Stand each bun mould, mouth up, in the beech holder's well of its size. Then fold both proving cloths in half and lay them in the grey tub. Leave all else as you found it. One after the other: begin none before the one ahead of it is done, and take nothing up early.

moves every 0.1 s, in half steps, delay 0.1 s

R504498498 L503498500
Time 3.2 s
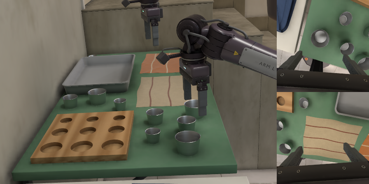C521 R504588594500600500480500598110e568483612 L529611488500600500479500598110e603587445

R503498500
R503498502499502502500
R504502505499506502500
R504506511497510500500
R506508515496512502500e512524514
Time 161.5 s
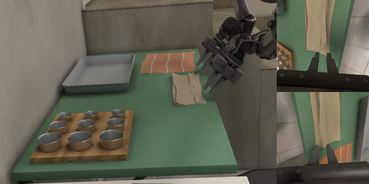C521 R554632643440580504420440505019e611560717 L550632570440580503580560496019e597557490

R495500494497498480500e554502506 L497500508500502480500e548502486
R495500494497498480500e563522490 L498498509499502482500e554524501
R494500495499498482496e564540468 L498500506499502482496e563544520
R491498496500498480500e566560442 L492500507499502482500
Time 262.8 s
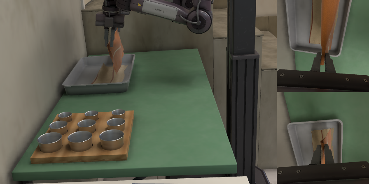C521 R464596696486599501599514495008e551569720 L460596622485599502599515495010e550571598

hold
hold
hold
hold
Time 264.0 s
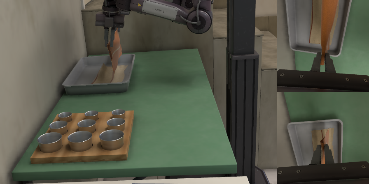C521 R464596696486599501599514495008e552569720 L460596622485599502599515495010e550571598

hold
hold
hold
R500502500 L498502499
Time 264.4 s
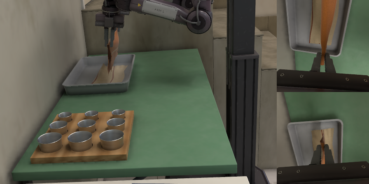C521 R464596696486599501599514495008e552569720 L460596622485599502599515495010e550571598

R497506500500502500500 L496506499498500499500
R494508498 L493508500
R493508500 L493508500
R493508500500500503500 L493508500
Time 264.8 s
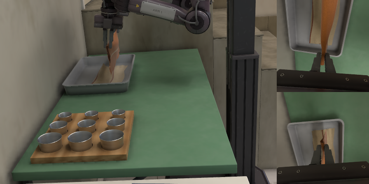C521 R463598696486599501599514494008e551569719 L459598622485599501599515495010e549571597

R493510500 L493510500
R494512501 L492512501
R492512501 L492514501
R492514501 L493514500
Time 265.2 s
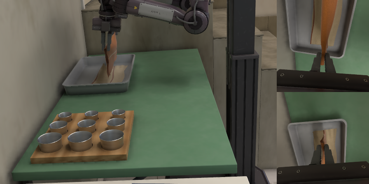C521 R461601696485599501599515495008e551569716 L456601623485599501599515495010e547571596

R493516500 L493516500
R494518501 L494518501
R494518501 L496518499
R496520499 L496518499
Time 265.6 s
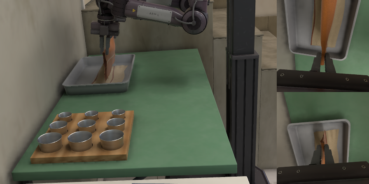C521 R459604697485599501599515494008e551570714 L455605623486599501599514495010e546571596

R496520499 L494520501
R494520501 L494522501
R492522501 L492520501
R490520500 L490520500
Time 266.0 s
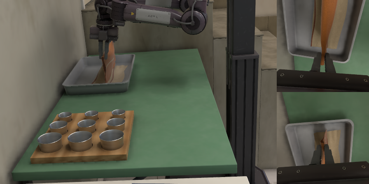C521 R457610697485599501599515495008e551570710 L453610623486599501599515495010e544571594

R487518500 L490520500
R486518502 L487520500
R487518500 L484518501
R486518499 L484518501
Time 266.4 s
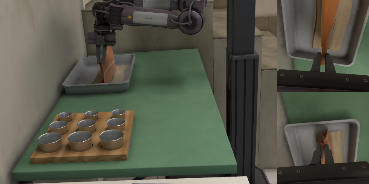C521 R454614697485599501599515495008e549570707 L450614623486599501599515495010e542570593

R483518502 L484518501
R482516501 L483516499
R482516501 L482516501
R483518499 L483516502
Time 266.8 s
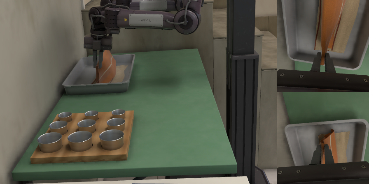C521 R449619697485599501599515495008e545570702 L445619623486599501599514495010e537569593

R484518501 L484518501
R484516501 L483516499
R484516501 L484516501
R483516502 L484516501
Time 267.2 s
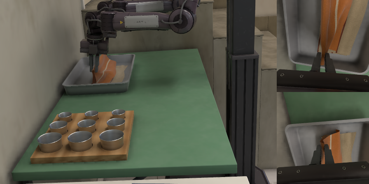C521 R445623697485599501599515495008e543569700 L441623624486599501599515495010e534569592

R484516501 L484516501
R484516501 L484516501
R484516501 L484516501
R484514501 L484516501
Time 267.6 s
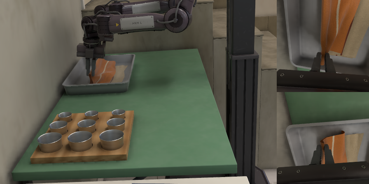C521 R441627698485599501599515494008e539568697 L437627624486599501599514495010e530568592

R484512501 L484514501
R487514500 L487512500
R487512500 L487512500
R486512502 L487512500
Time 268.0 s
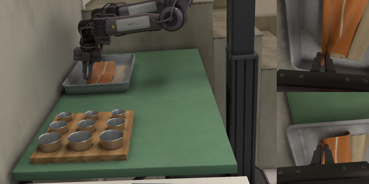C521 R437631698485599501599515494008e534566695 L433631624486599501599515495010e525566593

R487512500 L487510500
R487510500 L487512500
R490510500 L489512502
R492510501 L492510501
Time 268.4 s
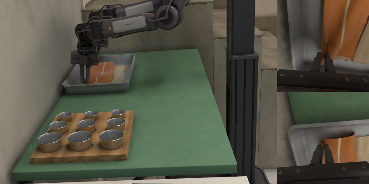C521 R434633698485599501599515494008e531565694 L430633624486599501599514495010e522565593

R492510501 L492508501
R494508501 L493508500
R494506501 L494508501
R494506501 L494506501
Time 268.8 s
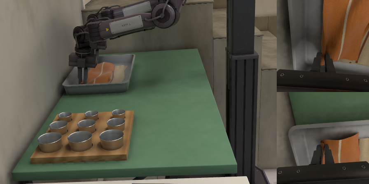C521 R432636698485599501599515495008e529564694 L428636624485599501599515495010e519563593

R496506499 L496504499
L500502500
hold
hold
